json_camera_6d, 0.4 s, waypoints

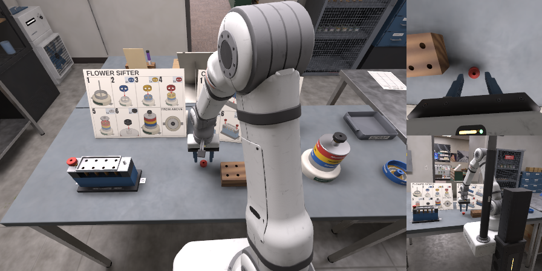R 1 91 781, 0 68 73, -100 2 -1, 48. Base. Camera 684, 0 -68 -73
{"arm": {"position": [0.001, 0.091, 0.781], "rotation": [0.020, 0.734, -0.678, -1.000, 0.015, -0.012], "gripper": 0.048}, "base": [0.000, 0.000, 0.000]}

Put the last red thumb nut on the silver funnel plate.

{"arm": {"position": [0.001, 0.108, 0.799], "rotation": [0.019, 0.734, -0.679, -1.000, 0.015, -0.012], "gripper": 0.048}, "base": [0.000, 0.000, 0.000]}
